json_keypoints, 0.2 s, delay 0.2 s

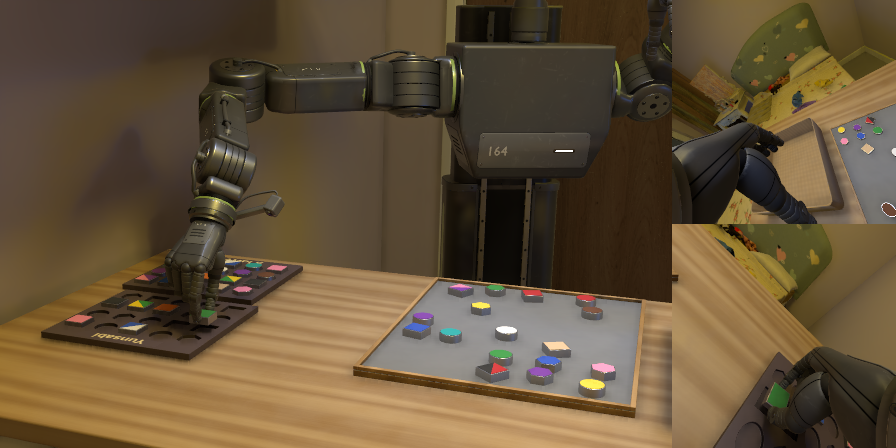R 508 -541 36, 0 -1 -100, 92 -38 0, 14, tips 11 21 104, 12 57 106, 5 37 55, -8 35 50, -18 34 45. L 510 55 373, 0 0 -100, -100 0 0, 81, tips 13 10 103, 18 -89 104, 3 -90 105, -11 -90 102, -24 -88 86. Base. Camera 1631 -426 415, -97 5 -23, 5 100 1
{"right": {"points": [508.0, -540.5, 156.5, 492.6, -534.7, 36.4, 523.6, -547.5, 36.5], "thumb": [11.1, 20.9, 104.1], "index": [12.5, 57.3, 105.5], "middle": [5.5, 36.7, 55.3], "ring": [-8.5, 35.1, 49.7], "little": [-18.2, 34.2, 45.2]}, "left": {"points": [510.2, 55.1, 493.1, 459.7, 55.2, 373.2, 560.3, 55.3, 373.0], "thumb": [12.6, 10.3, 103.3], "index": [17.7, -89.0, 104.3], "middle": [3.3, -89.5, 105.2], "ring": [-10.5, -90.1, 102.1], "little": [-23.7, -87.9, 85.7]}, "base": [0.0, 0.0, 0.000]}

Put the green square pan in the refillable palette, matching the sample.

{"right": {"points": [508.1, -539.6, 146.8, 499.0, -535.8, 26.8, 517.2, -544.3, 26.8], "thumb": [11.5, 27.6, 102.6], "index": [13.0, 50.3, 103.7], "middle": [5.4, 36.7, 56.0], "ring": [-8.6, 35.2, 49.4], "little": [-17.8, 34.3, 45.2]}, "left": {"points": [510.2, 55.2, 493.1, 459.6, 55.3, 373.2, 560.2, 55.4, 373.0]}}
